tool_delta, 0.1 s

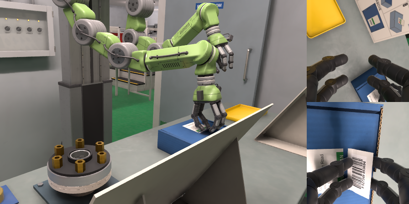R 209 304 789, 14 98 -14, 73 -20 -65, 21, tips 18 -14 145, 18 23 146, -18 18 146, -18 -16 146. L 312 127 1047, 32 91 -28, 27 -37 -89, 30, tips 18 23 146, 18 -23 147, -18 -23 147, -18 23 147. Base. Camera 1269, 1 27 96, 100 -5 0

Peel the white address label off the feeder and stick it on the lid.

R501502503498499501509t501491502i500500500m500503501r500493501 L501500501500500500499t500499500i500500500m500500500r500500500 B500500500
